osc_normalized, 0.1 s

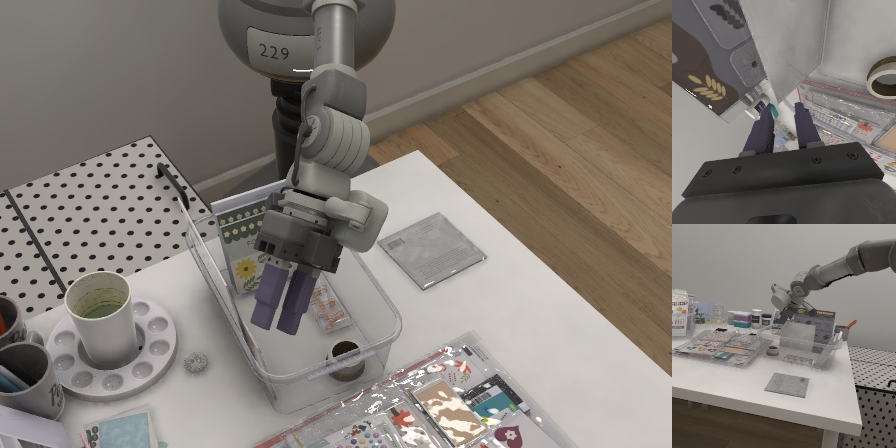R 841 171 139, 72 -17 -68, -47 61 -64, 31. Camera 1540 411 1004, -70 -16 -69, -22 98 -1

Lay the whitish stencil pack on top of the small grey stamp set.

[0.001, -0.009, -0.039, 0.000, 0.000, 0.000, 0.34]
